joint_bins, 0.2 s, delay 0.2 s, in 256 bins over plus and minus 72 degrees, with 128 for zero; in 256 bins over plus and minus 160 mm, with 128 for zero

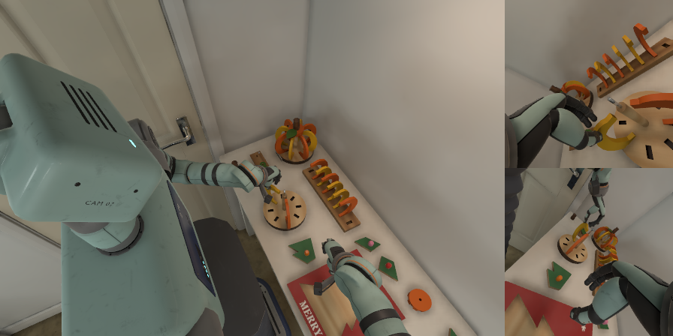R joints 57 51 -84 113 66 -42 23, 358 -66 152, 0 0 -100, 34 94 0, 42, tips 13 12 105, 18 66 105, 3 67 105. L joints -1 31 -32 128 27 -116 99, 333 241 138, 0 9 -100, -90 -43 -4, 16, tips 12 -26 105, 20 -54 105, 5 -53 105. Torso joints 415. Base. Camera 132 -233 936, 17 57 -80, 91 -41 -10

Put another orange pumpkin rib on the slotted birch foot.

128 128 128 128 128 128 128 133 128 128 128 128 128 128 128 128 128 143 109 141 106 125 112 144 50 128 128 128 128 128 128 128 128 128 128 128 128 128
